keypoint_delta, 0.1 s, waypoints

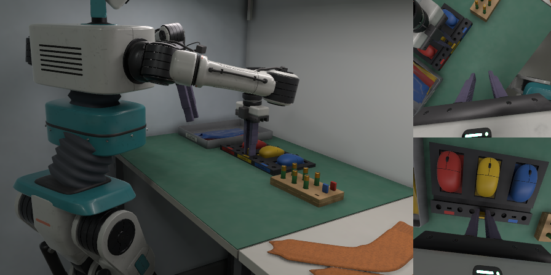R 160 440 1385, 0 100 0, 51 0 -86, 16. L -39 298 1289, 25 97 -7, -25 -1 -97, 39. Base. Camera 474, 1 27 96, 100 -2 0

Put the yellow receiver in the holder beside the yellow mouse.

R500501500494500510506500490 L500500500 B500500500
